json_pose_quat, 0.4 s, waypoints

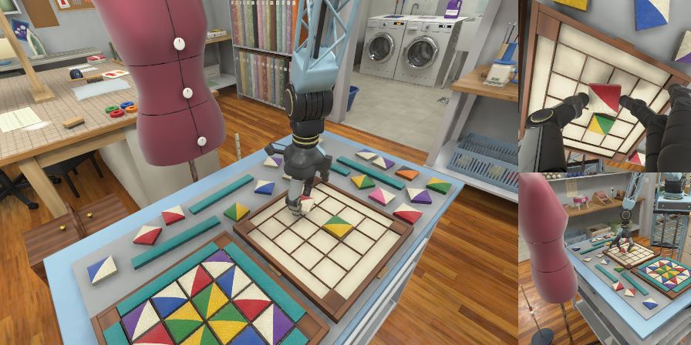R 537 -301 84, 0 -1 -100, -25 -97 1, 52, tips 0 -40 176, 30 111 168, 0 36 178, -30 110 167. Base. Camera 499 240 563, 22 -78 -58, -97 -24 -5
{"arm": {"position": [0.537, -0.301, 0.084], "rotation": [0.007, 0.992, -0.126, 0.001], "gripper": 0.052, "thumb": [0.000, -0.040, 0.176], "index": [0.030, 0.111, 0.168], "middle": [0.000, 0.036, 0.178], "ring": [-0.030, 0.110, 0.167]}, "base": [0.000, 0.000, 0.000]}

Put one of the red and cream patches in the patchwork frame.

{"arm": {"position": [0.555, -0.223, 0.075], "rotation": [0.005, 0.966, -0.258, -0.003], "gripper": 0.037, "thumb": [0.000, -0.037, 0.176], "index": [0.030, 0.111, 0.167], "middle": [0.000, 0.031, 0.177], "ring": [-0.030, 0.111, 0.167]}}
